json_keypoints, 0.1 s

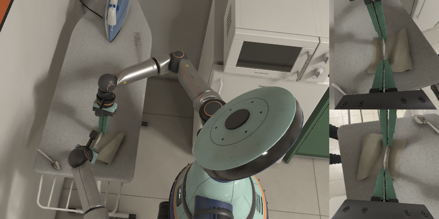R 452 -271 914, 8 31 -95, 97 -24 0, 2. L 476 -181 915, -3 -59 -81, -96 23 -14, 3. Camera 236 572 2326, -1 -57 -82, -99 -8 7
{"right": {"points": [442.8, -307.9, 1027.7, 441.1, -268.3, 913.8, 462.8, -273.6, 913.9]}, "left": {"points": [479.7, -110.1, 1011.8, 465.5, -178.3, 913.4, 487.2, -183.6, 916.6]}}

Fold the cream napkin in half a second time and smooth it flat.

{"right": {"points": [444.8, -309.4, 1025.1, 443.7, -270.0, 911.3, 464.3, -275.0, 911.4]}, "left": {"points": [481.5, -110.2, 1009.2, 468.5, -178.7, 911.1, 487.8, -183.4, 913.8]}}
